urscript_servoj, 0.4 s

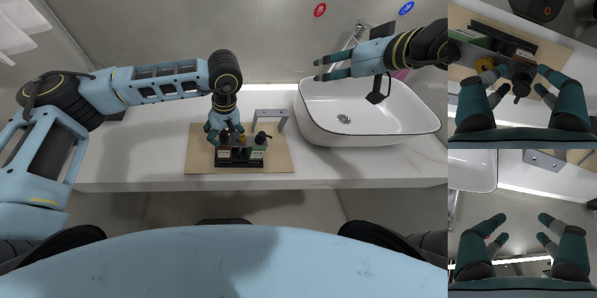R joints 82 89 -60 128 -97 61 115, 500 -287 330, 73 24 -64, -31 95 -1, 49, tips 19 -33 131, 19 32 131, -19 33 131, -19 -32 131. L joints 88 18 -86 102 -92 94 -168, 401 -6 160, 0 1 -100, -31 95 1, 43, tips 19 29 131, 19 -29 131, -19 -29 131, -19 29 131. Torso joints 630. Camera 120 -3 564, 50 -1 -86, -2 -100 0
servoj([1.4335, 1.5485, -1.0532, 2.2407, -1.6896, 1.0674, 2.0150]) # right
rq_move(143) # right
set_thumb([0.019, -0.033, 0.131]) # right
set_index([0.019, 0.032, 0.131]) # right
set_middle([-0.019, 0.033, 0.131]) # right
set_ring([-0.019, -0.032, 0.131]) # right
servoj([1.5323, 0.3099, -1.4948, 1.7815, -1.5975, 1.6458, -2.9317]) # left
rq_move(158) # left
set_thumb([0.019, 0.029, 0.131]) # left
set_index([0.019, -0.029, 0.131]) # left
set_middle([-0.019, -0.029, 0.131]) # left
set_ring([-0.019, 0.029, 0.131]) # left
set_torso([0.630])

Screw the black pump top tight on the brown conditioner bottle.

servoj([1.4335, 1.5493, -1.0532, 2.2413, -1.6893, 1.0672, 2.0149]) # right
rq_move(142) # right
servoj([1.5689, 0.3052, -1.4589, 1.7751, -1.5541, 1.6848, -2.9289]) # left
rq_move(162) # left
set_index([0.019, -0.028, 0.131]) # left
set_middle([-0.019, -0.028, 0.131]) # left
